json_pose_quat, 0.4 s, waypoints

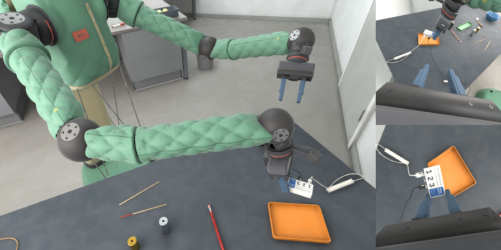R 1075 -221 879, 31 2 -95, 4 -100 -1, 34. L 1012 34 996, 10 -76 -64, -99 -10 -3, 45. Camera 1057 -696 1471, -40 64 -65, 88 48 -7
{"right": {"position": [1.075, -0.221, 0.879], "rotation": [0.006, -0.987, -0.017, -0.158], "gripper": 0.034}, "left": {"position": [1.012, 0.034, 0.996], "rotation": [0.273, 0.667, -0.612, 0.325], "gripper": 0.045}}

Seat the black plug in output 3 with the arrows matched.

{"right": {"position": [1.107, -0.278, 0.843], "rotation": [-0.001, -0.990, -0.002, -0.142], "gripper": 0.029}, "left": {"position": [1.012, 0.033, 0.996], "rotation": [0.273, 0.667, -0.613, 0.325]}}
